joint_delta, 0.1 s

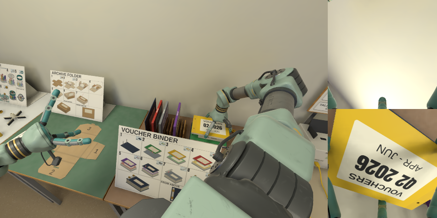R joints 14 91 -60 72 -85 52 113, 243 -711 69, 2 -2 -100, 89 45 1, 142, tips 0 -87 143, 80 46 140, -80 46 140. L joints 72 19 -85 75 -22 45 40, 541 -147 363, -8 -100 0, 50 -4 -87, 142, tips 0 109 127, 95 -55 129, -96 -55 129. Torso joints 480. Base. Head -49 40. Camera 82 -68 724, 50 -57 -65, -75 -66 0

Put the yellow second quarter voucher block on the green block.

R499499499499502497500500t502507503i470492509m529494509 Lt500500500i499500500m500500500 B500500500
